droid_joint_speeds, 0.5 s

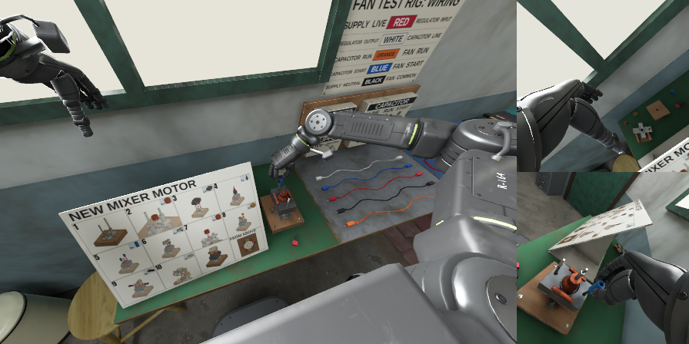R joints 93 65 -102 108 122 -57 -60, 443 -201 961, -2 3 -100, 0 100 3, 7, tips 13 28 104, 20 49 106, 6 47 105, -8 36 47, -18 35 43. L joints 150 44 -124 109 100 -68 58, 499 177 1219, 0 0 -100, -100 0 0, 81, tips 13 10 103, 18 -89 104, 3 -90 105, -11 -90 102, -24 -88 86. Torso joints 723. Base. Camera 128 -25 1390, 63 -20 -75, -31 -95 0

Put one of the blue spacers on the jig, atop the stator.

[-0.05, -0.01, -0.01, -0.01, -0.02, 0.04, -0.03, 1.00, 0.000, 0.000, 0.000, 0.000, 0.000, 0.000, 0.000, 0.000, 0.000, 0.000, 0.000, 0.000, 0.000, 0.000, 0.000, 0.00, 0.00, 0.00, 0.00, 0.00, 0.00, 0.00, 0.00, 0.000, 0.000, 0.000, 0.000, 0.000, 0.000, 0.000, 0.000, 0.000, 0.000, 0.000, 0.000, 0.000, 0.000, 0.000, 0.000, 0.000, 0.000, 0.000]
